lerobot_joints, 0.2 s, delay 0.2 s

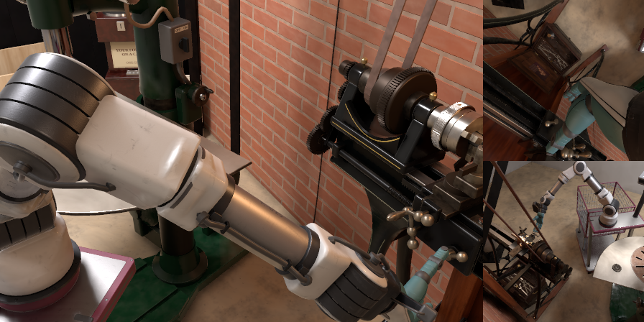R joints 127 42 39 100 -135 -29 -103, 332 -793 993, 82 -58 -5, -4 3 -100, 96, tips 15 -10 124, 21 103 125, 4 104 125, -13 105 121. Camera -241 -648 1568, 80 22 -56, 27 -96 0
{"j1.pos": 126.7, "j2.pos": 41.8, "j3.pos": 38.7, "j4.pos": 100.1, "j5.pos": -135.0, "j6.pos": -28.8, "j7.pos": -103.0, "grip.pos": 100, "thumb_x.pos": 15.1, "thumb_y.pos": -10.3, "thumb_z.pos": 123.6, "index_x.pos": 20.9, "index_y.pos": 102.8, "index_z.pos": 125.2, "middle_x.pos": 3.9, "middle_y.pos": 103.9, "middle_z.pos": 125.5, "ring_x.pos": -12.9, "ring_y.pos": 104.6, "ring_z.pos": 121.2}

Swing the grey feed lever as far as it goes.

{"j1.pos": 127.6, "j2.pos": 41.4, "j3.pos": 38.8, "j4.pos": 100.7, "j5.pos": -134.9, "j6.pos": -29.4, "j7.pos": -103.6, "grip.pos": 100, "thumb_x.pos": 15.2, "thumb_y.pos": -10.1, "thumb_z.pos": 124.2, "index_x.pos": 20.9, "index_y.pos": 104.4, "index_z.pos": 125.0, "middle_x.pos": 3.5, "middle_y.pos": 104.4, "middle_z.pos": 125.6, "ring_x.pos": -12.8, "ring_y.pos": 104.9, "ring_z.pos": 121.2}
